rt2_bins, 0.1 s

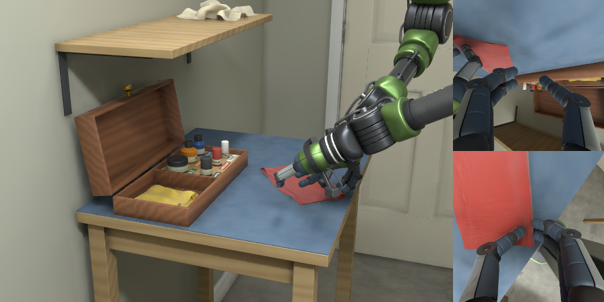R 236 -14 20, 12 -39 -91, -78 -61 16, 9, tips 0 -13 145, 12 13 146, -12 14 147. L 318 129 86, 53 -53 -67, 71 71 0, 35, tips 0 27 145, 12 -25 147, -12 -25 147. Base. Camera 92 1270 559, 30 -90 -33, -95 -31 0

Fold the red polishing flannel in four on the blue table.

0 129 129 127 128 128 128 255 128 129 128 128 127 128 128 127 128 128 128 128 128 128 128 184 128 128 128 128 128 128 128 128 128 128 128 128
